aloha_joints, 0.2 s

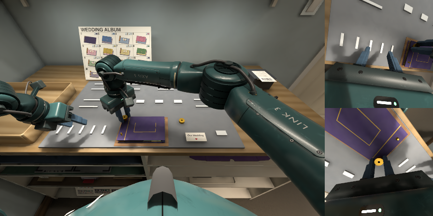R joints 91 -15 -94 57 -87 86 -161, 454 153 54, -1 1 -100, -80 60 1, 24. L joints 118 87 -121 130 -101 61 48, 402 311 80, 42 -18 -89, 0 -98 20, 50. Torso joints 342. Base. Head 0 44. Camera 112 0 433, 72 0 -69, 0 -100 0
[2.062, 1.525, -2.117, 2.277, -1.759, 1.071, 0.834, 0.45, 1.582, -0.268, -1.642, 0.988, -1.510, 1.509, -2.810, 0.22, 0.342, 0.000, 0.000, 0.000, 0.001, 0.766]

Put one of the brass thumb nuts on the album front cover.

[2.062, 1.525, -2.117, 2.277, -1.759, 1.071, 0.834, 0.45, 1.576, -0.267, -1.647, 0.989, -1.513, 1.504, -2.809, 0.16, 0.342, 0.000, 0.000, 0.000, -0.002, 0.767]
